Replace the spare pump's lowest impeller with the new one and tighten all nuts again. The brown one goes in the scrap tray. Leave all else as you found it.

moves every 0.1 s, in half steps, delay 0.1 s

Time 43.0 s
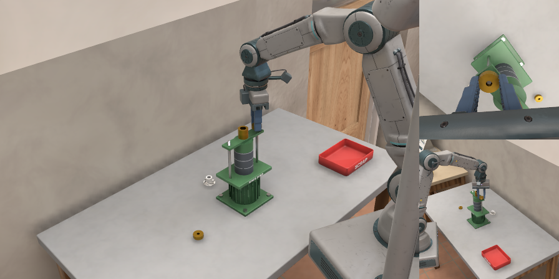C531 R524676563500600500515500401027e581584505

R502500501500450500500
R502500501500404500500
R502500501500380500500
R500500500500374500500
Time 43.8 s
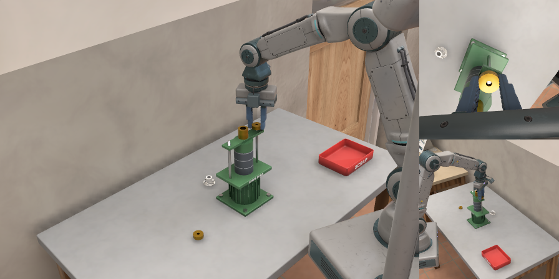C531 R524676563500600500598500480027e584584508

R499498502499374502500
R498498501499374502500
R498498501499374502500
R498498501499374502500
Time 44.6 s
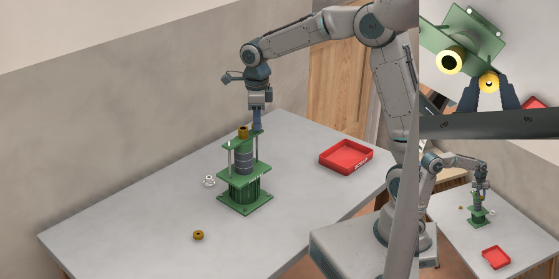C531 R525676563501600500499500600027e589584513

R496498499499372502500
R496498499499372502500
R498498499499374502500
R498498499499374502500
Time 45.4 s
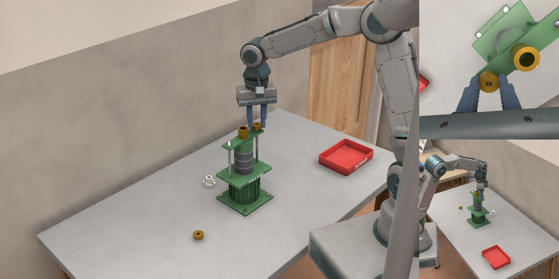C531 R524676564500600500402500480027e594586520

hold
hold
R501498498500500500510
hold
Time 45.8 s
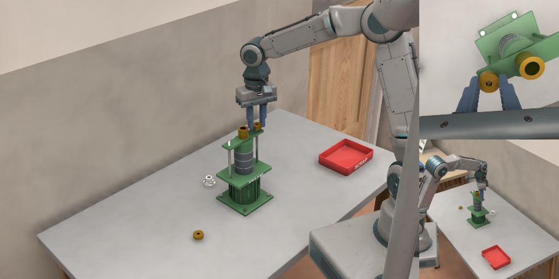C531 R524676564500600500406500466027e595586521

R501498498500508500500
R500500500498548499500
R500500500500592500500
R500500500500616500500
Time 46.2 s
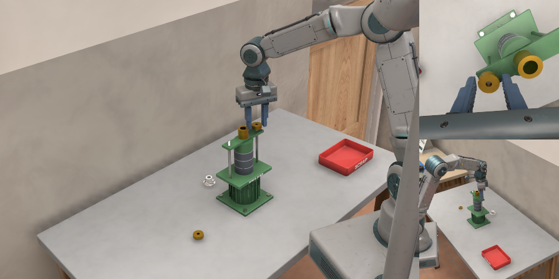C531 R524675563500600500403500478037e594586520

R500500500500620500500
R500500500500622500500
R500500500500622500500
R500500500500620500500
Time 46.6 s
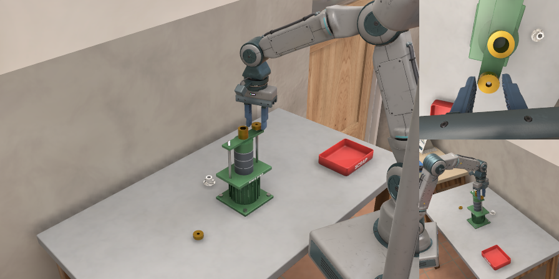C531 R524675563500600500418500558037e591585516

R500500500500620500500
R500500500500620500500
R500500500498622499500
R502500501498622499500
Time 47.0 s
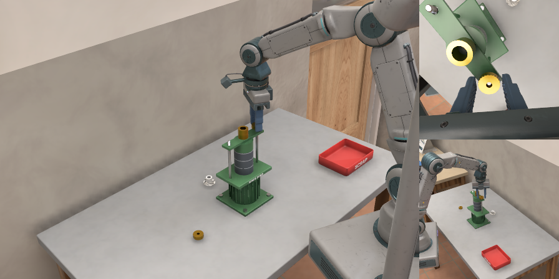C531 R524675563500600500490500599037e589584513

R500500500500620500500
R501500498501620498500
R500500500500620500500
R499500502500622500500
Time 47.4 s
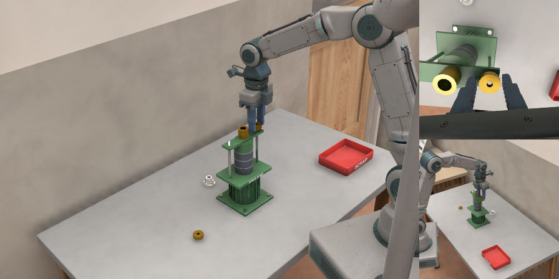C531 R524675563500600500569500573037e587584511

R500500500500622500500
R501500498500620500500
R500500500500620500500
R500500500500620500500
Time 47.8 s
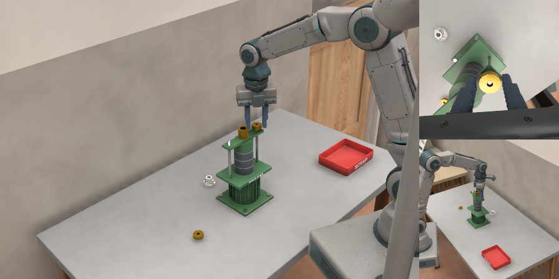C531 R524675563500600500600500496037e585584508

R500500500500620500500
R500500500500622500500
R502498501500614500463
R500500500500574500500
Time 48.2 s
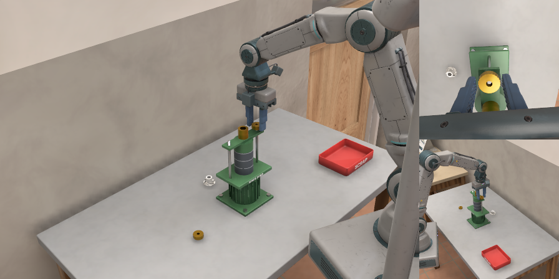C531 R524675563500600500562500422037e583584506

R500500500
hold
R500500500500492500500
R500500500500452500500
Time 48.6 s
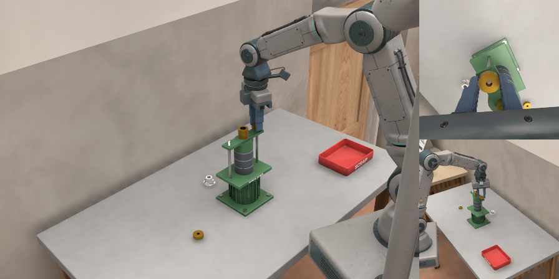C531 R524675563500600500534500406028e582584505

R500500500500408500500
R500500500500384500500
R500500500500380500500
R500500500500380500500
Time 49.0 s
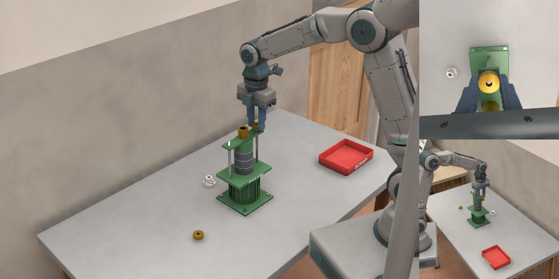C531 R524675563500600500577500436028e583584507

R499500502500380500500
R499500502500378500500
R499500502499378502500
R498498501499380502500
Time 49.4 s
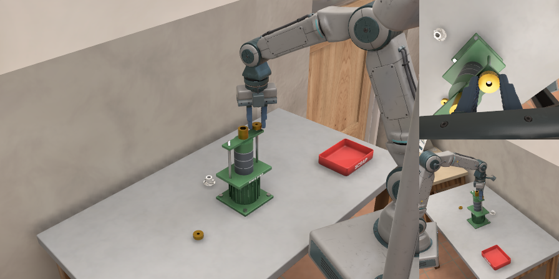C531 R525675563500600500599500516028e585584509

R498498501500380500500
R498498501500378500500
R500498500500378500500
R500498500499380502500
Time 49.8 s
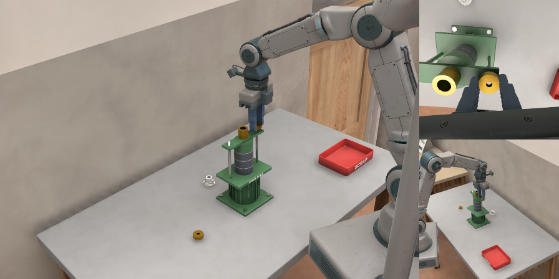C531 R524675564500600500553500585027e587584511

R500498500499380502500
R500498500500378500500
R500498500500378500500
R500498500499378502500
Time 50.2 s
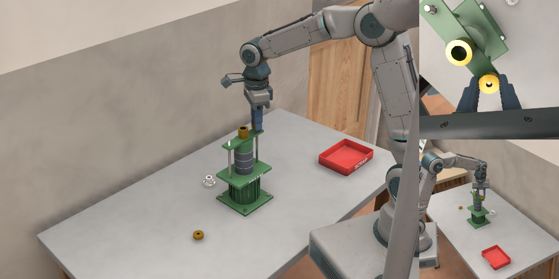C531 R524675563500600500470500595027e589584514

R500498500499380502500
R500498500499380502500
R500496500499380502500e518506522
R500494500499378502500
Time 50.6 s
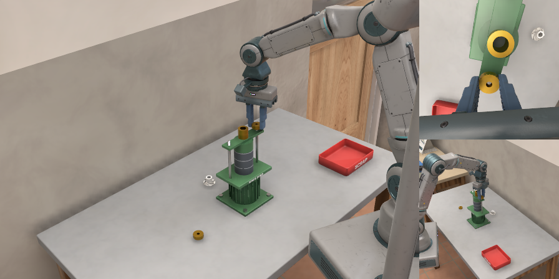C531 R524675563500600500408500540027e592585517

R500494500500386500500
R500496500500426500500
hold
R500500500
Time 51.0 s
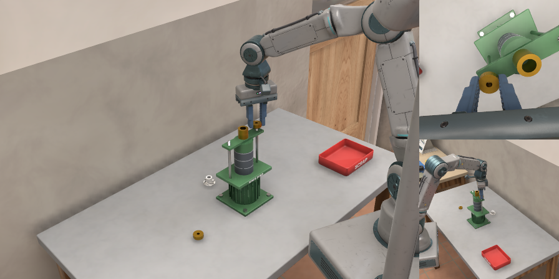C531 R524674563500600500405500468027e595586521

R500500500500500500500
hold
R500496500
R500474500
R506450502
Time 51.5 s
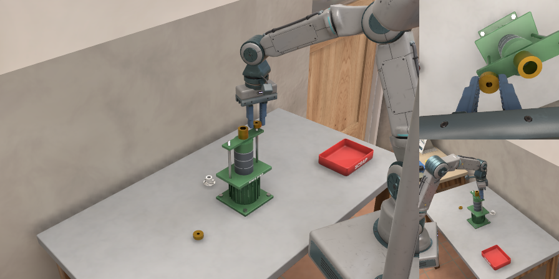C531 R524674563500600500406500466027e595586521

R527454514500502500500
R552480530
R566528539500502500500
R566564539500502500500
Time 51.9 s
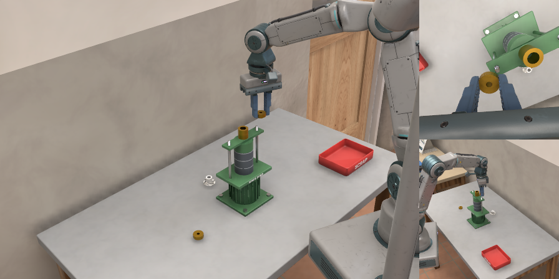C531 R529667566500600500406500467027e598584518

R561588535
R557594534500502500500
R555594533
R553594531
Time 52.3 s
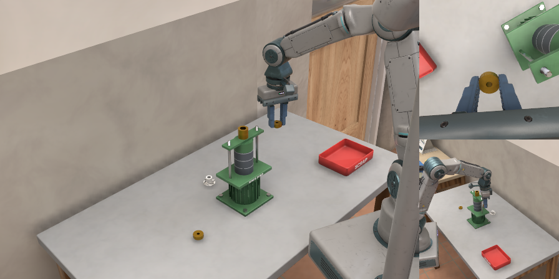C531 R542683573500600499405500468027e602586522

R550598529500502500500
R548600527
R546600526502502501500
R543600525502502501500
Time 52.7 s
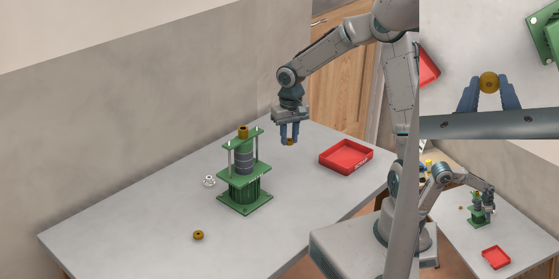C531 R553703579500600499405500469027e604591532

R539598522
R534594520500502500500
R523576513
R511558505
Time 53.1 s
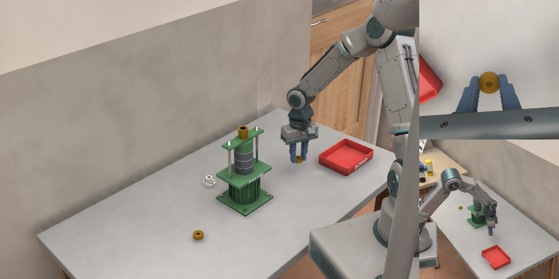C531 R561723584500600499405500470027e604599544

R504540501
R502528501
R499514502
hold
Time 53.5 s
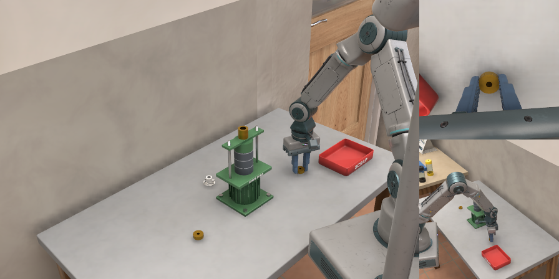C531 R563733585500600500404500470027e602604549

hold
R500506500500500500517
hold
hold
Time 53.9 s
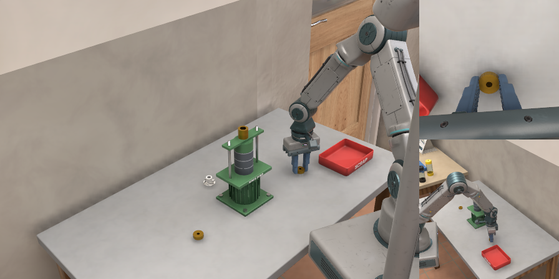C531 R563733585500600500404500470032e602605549

hold
R500482500500506500500
R500456500500514500500
R495426496500534500504
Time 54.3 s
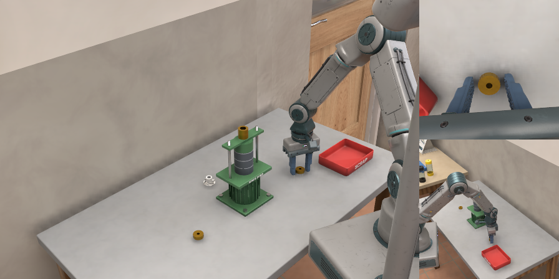C531 R563733585500600500404500472044e602604548

R488404492500562500500
R475392484500582500500
R469390478500588500500
R460394473498590499500
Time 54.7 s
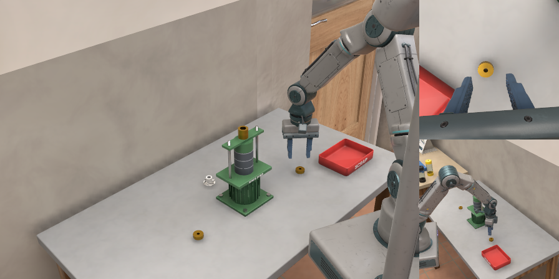C531 R560715584500600500401500510048e602594537

R455398470498590499500
R448402466498590499500
R444406462500590500500
R439410461500590500500
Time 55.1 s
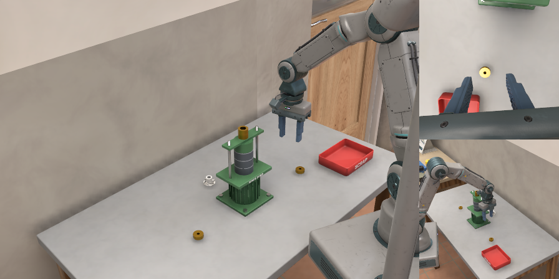C531 R551693578500600500426500568048e598586521

R434414457500590500500
R430420454498590499500
R427426451498590499500
R423434450498592499500
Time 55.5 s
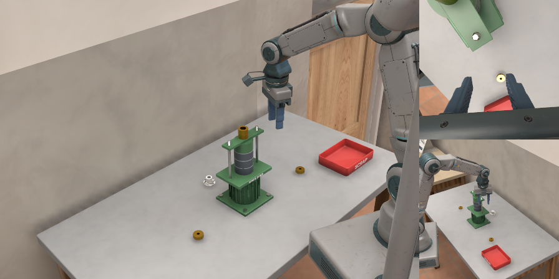C531 R538675569500600500481500598048e594582511

R416444446500592500500
R418472446500590500500
R425512452500586500500
R444542464498572499500
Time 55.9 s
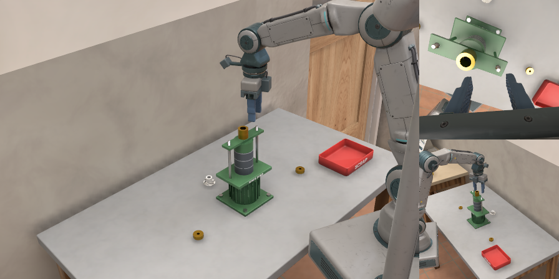C531 R521664558500600500544500590048e589582507

R472554483498548499500
R493548496499524502500
R502538501
R500522500
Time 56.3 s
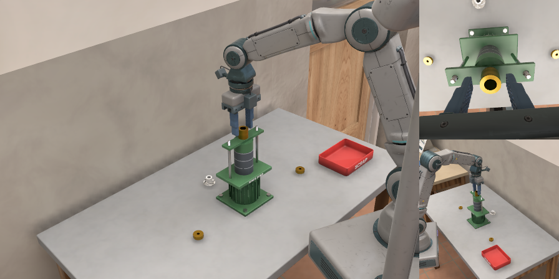C531 R513674554500600500574500568048e583585509

R500510500500500500500
hold
hold
hold
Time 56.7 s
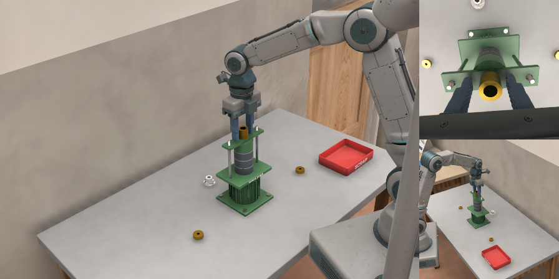C531 R513677554500600500574500567048e582585510

R502500499
R504500499500500500460
R504500499500500500460
R502500501500500500460
R500500500500500500490
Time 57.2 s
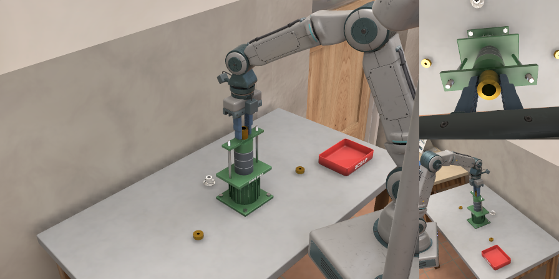C531 R514676554500600500574500567029e582585509

R500496500500500500490
R500474500500500500490
R500446500
R502414499
R509402492
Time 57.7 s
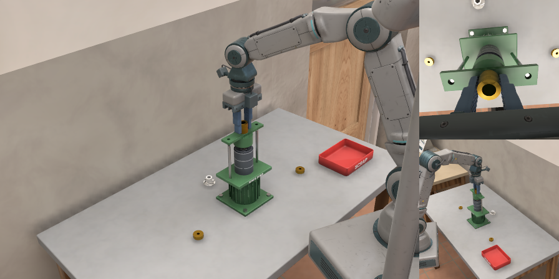C531 R514670554500600500574500567029e584584508

R524422476
R537464459
R543520452
R540564456
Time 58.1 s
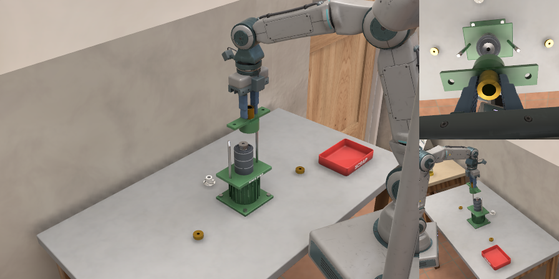C531 R519658548499600500574501567029e590581502

R537592459
R534596462
R531596466
R528596469
